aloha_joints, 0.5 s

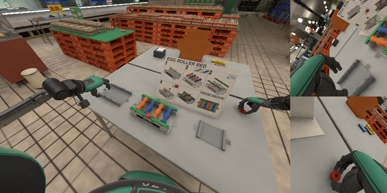R joints 62 54 -67 31 113 -46 -52, 569 -572 20, 0 0 -100, 98 17 0, 23, tips 15 26 124, 24 66 125, 6 64 125, -10 40 66, -21 39 59. L joints -15 69 11 128 50 -40 3, 476 299 173, 41 8 -91, -80 51 -32, 49, tips 15 -15 124, 24 -78 125, 6 -79 125, -10 -41 66, -21 -39 60. Torso joints 304. Base. Camera 111 11 541, 69 10 -72, 13 -99 -1
[-0.261, 1.197, 0.195, 2.228, 0.876, -0.701, 0.059, 0.51, 0.015, -0.015, 0.124, 0.024, -0.078, 0.125, 0.006, -0.079, 0.125, -0.010, -0.041, 0.066, -0.021, -0.039, 0.060, 1.088, 0.940, -1.163, 0.534, 1.964, -0.803, -0.901, 0.24, 0.015, 0.026, 0.124, 0.024, 0.066, 0.125, 0.006, 0.064, 0.125, -0.010, 0.040, 0.066, -0.021, 0.039, 0.059, 0.304, 0.000, 0.000, 0.000]

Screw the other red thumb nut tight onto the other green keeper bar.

[-0.262, 1.197, 0.198, 2.229, 0.877, -0.702, 0.059, 0.51, 0.015, -0.015, 0.124, 0.024, -0.077, 0.125, 0.006, -0.079, 0.125, -0.010, -0.041, 0.066, -0.021, -0.039, 0.059, 1.175, 1.177, -1.234, 0.904, 1.963, -0.907, -0.831, 0.07, 0.016, 0.039, 0.121, 0.023, 0.059, 0.124, 0.006, 0.059, 0.123, -0.010, 0.040, 0.061, -0.020, 0.039, 0.054, 0.304, 0.000, 0.000, 0.000]
